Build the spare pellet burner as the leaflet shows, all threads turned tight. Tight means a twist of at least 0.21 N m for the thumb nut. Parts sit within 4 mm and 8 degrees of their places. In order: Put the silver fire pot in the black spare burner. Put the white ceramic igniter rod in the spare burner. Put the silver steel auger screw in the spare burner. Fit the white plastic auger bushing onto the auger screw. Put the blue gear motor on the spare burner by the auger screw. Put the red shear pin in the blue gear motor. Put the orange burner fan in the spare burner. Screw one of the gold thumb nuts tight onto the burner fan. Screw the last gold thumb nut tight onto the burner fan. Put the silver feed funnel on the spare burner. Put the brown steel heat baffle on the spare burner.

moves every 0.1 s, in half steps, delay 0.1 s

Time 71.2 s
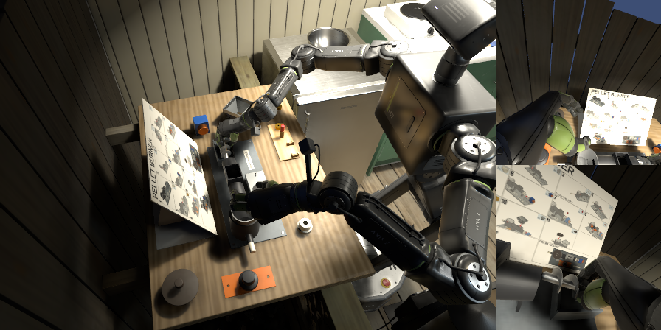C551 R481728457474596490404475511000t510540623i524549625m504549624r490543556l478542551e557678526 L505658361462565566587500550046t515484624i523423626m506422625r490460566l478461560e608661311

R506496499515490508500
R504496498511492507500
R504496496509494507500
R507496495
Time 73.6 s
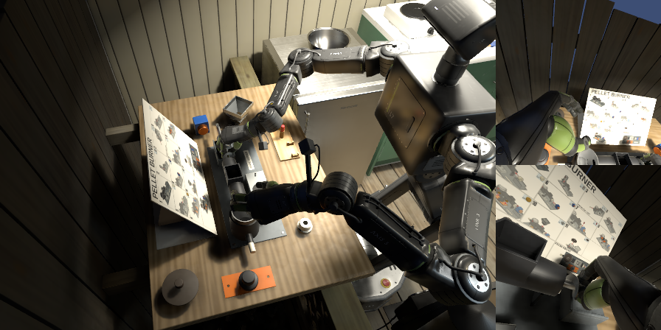C551 R483728450469595500405469500000t510541623i524551626m504549625r490543556l478542551e554678520 L505658361462565566587500550046t515484624i523423626m506422625r490460566l478461560e608661311

Ri497490496
R504496496t503523490i497492497
R505496490
R508494483t503522490
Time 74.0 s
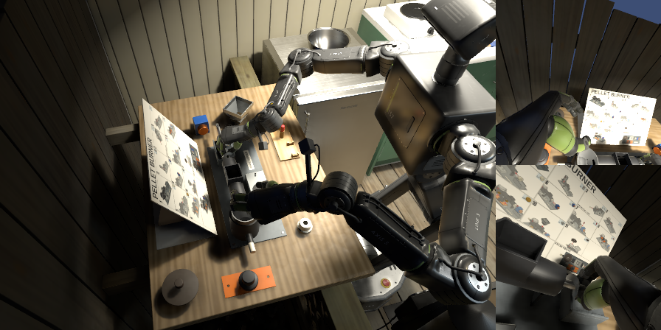C551 R483728450469595500405469500000t510541623i524550626m504549625r490543556l478542551e554678519 L505658361462565566587500550046t515484624i523423626m506422625r490460566l478461560e608661311

R508494481
R508494479
R508496479
R508496485
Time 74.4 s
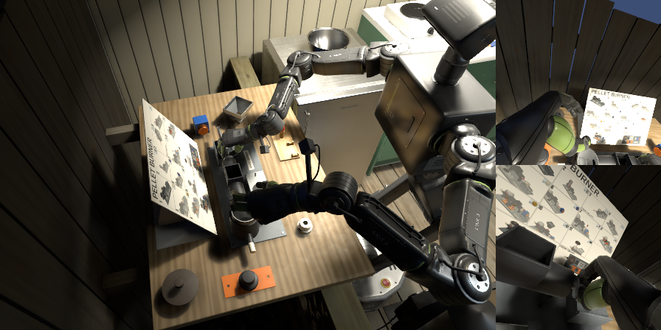C551 R484728445469595500405469500000t510541623i524550626m504549625r490543556l478542551e553679516 L505658361462565566587500550046t515484624i523423626m506422625r490460566l478461560e608661311

R505496494
hold
hold
hold
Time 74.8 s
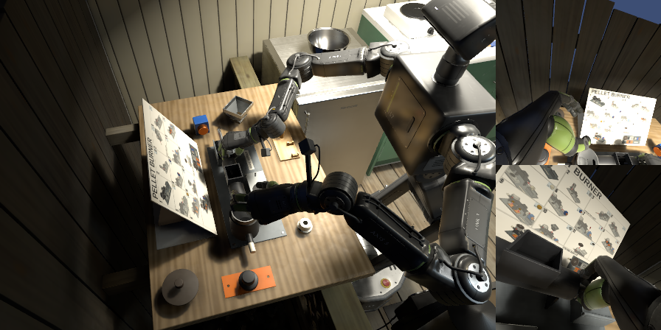C551 R485728443469595500405469500000t510541623i524550626m504549625r490543556l478542551e553679515 L505658361462565566587500550046t515484624i523423626m506422625r490460566l478461560e608661311

hold
R502496502t502517493i498493497m501491495
Rt501506498i499498499m501497499
Rt500499500i500501500m500501500
Rt500497500i500504500m499503500
Rt500496500i500506501m499505500
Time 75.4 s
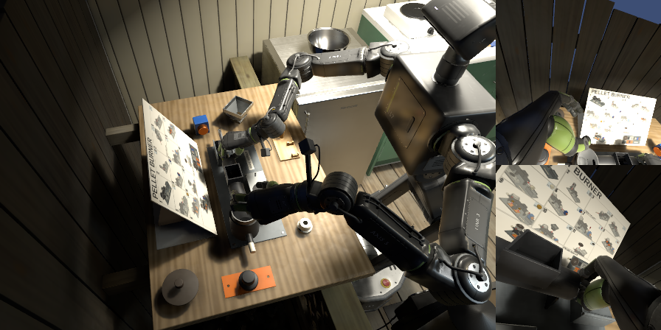C551 R485728443469595500405469500002t509536624i524553626m504553626r490543556l478542551e553679515 L505658361462565566587500550046t515484624i523423626m506422625r490460566l478461560e608661311

Rt503484500i500518500m499516500r500500503l500498504
Rt505473499i499528498m500531499r500499504l500499503
Rt507471499i499518499m502525499r500498507l501498506
Rt506477498i499512500m503512500r500499504
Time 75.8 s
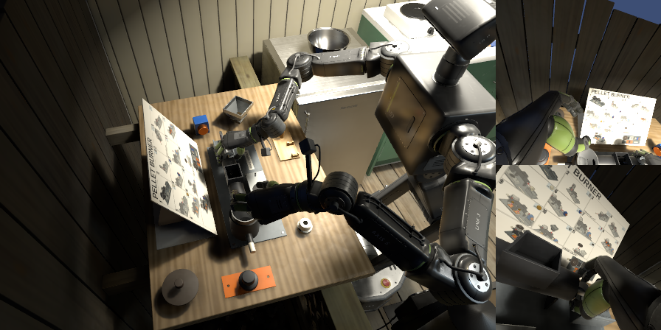C551 R485727443469595500405469500049t514513624i524576625m504578625r490541560l478540554e553679515 L505658361462565566587500550046t515484624i523423626m506422625r490460566l478461560e608661311

Rt502499500i500502500m502500500r499501503l500500503
Rt499508501i500501500r500500502l500500502
Rt498511502r500500502l500500502
Rt499506501l501499502
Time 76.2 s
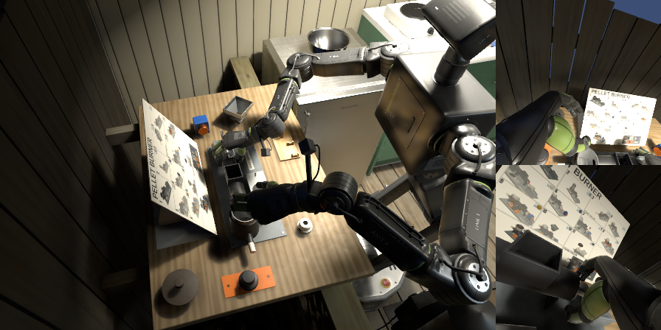C551 R485727443469595500405469500051t515513624i524578625m506579625r490541564l478540558e553679515 L505658361462565566587500550046t515484624i523423626m506422625r490460566l478461560e608661311

Rr500499501
Rr500499501
Rr500499501
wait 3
R502498502500496496500
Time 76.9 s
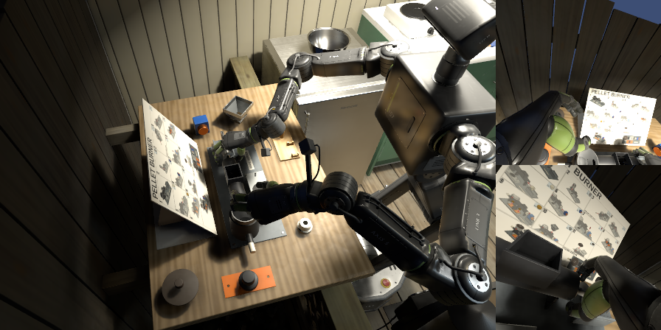C551 R485728443470595500405470500048t515515624i524578625m506579625r490540566l479539559e553679515 L505658361462565566587500550046t515484624i523423626m506422625r490460566l478461560e608661311

R502496504501492492500
R500494504501490486500
R500494504502486480500
R500496504502484478500
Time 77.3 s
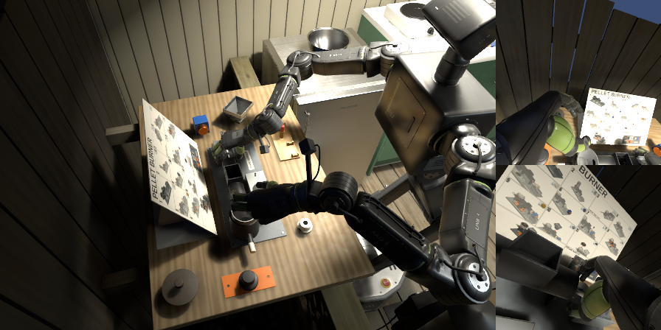C551 R485727444481598500402481491048t515515624i524578625m506579625r490540566l479539559e552676516 L505658361462565566587500550046t515484624i523423626m506422625r490460566l478461560e608661311

R501496506502484480500e494476501
R502494504502484480500
R500494504502484480500
R500496502502486482500
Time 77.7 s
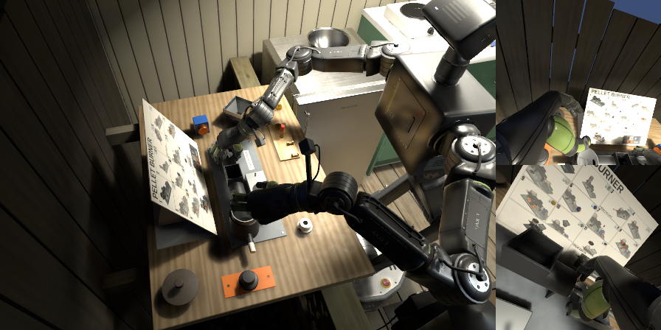C551 R485727444495600500402495480048t515515624i524578625m506579625r490540566l479539559e551672516 L505658361462565566587500550046t515484624i523423626m506422625r490460566l478461560e608661311

R502496502501490486500
R502494504501494492500
R499494512
R495492532
